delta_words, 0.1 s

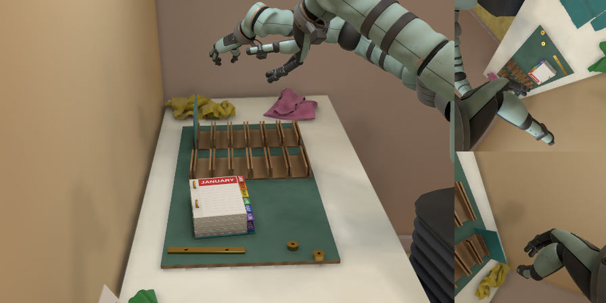R -18 467 1568, -1 74 67, -100 0 -1, 27, tips 12 19 104, 20 59 105, 5 59 106. L 55 304 987, -90 41 14, -41 -70 -59, 81, tips 13 10 103, 18 -89 104, 3 -90 105. Base. Camera 800, -1 44 90, 100 3 0

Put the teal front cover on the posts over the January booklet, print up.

R up 1 near 2t500500500i500500500m500499500 L near 2 B499496500
